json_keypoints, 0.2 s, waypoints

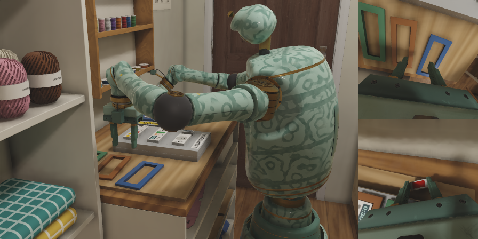R 679 -290 51, 64 31 -71, 43 -90 -1, 43. L 497 321 107, 0 0 -100, -100 0 0, 53. Base. Camera 4 1291 532, 29 -90 -31, -95 -31 0
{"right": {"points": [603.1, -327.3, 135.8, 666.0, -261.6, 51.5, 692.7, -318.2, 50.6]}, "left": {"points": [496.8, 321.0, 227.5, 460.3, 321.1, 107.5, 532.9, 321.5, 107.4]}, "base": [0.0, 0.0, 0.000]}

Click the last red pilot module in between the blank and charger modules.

{"right": {"points": [603.7, -327.2, 139.7, 668.7, -266.1, 55.3, 691.2, -313.7, 54.5]}, "left": {"points": [497.2, 321.0, 227.3, 460.6, 321.1, 107.4, 533.2, 321.4, 107.3]}}
